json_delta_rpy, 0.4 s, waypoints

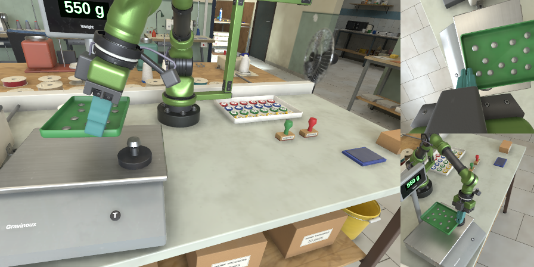R 432 -269 214, -7 -35 -94, -98 19 0, 2. Camera 821 -233 412, -81 33 -49, 34 94 7

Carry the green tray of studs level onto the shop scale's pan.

{"arm": {"position": {"x": -14.1, "y": -37.8, "z": -58.5}, "rotation": {"roll": 0.0, "pitch": 0.0, "yaw": 1.5}, "grip": 0.00}}
